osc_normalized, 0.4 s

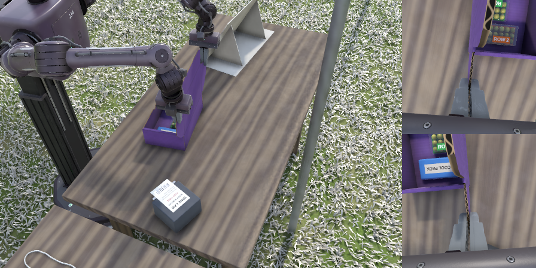R 594 -174 215, -3 18 -98, 100 0 -3, 2. L 593 156 215, -3 -17 -98, -100 0 3, 2. Base. Camera 988 -1054 1156, -23 64 -73, 96 28 -6

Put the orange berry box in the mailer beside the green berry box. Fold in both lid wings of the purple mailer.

[-0.022, 0.004, 0.001, -0.005, 0.001, -0.090, 1.00, -0.019, -0.004, 0.001, 0.002, -0.001, 0.087, 1.00, 0.000, 0.000, 0.000]
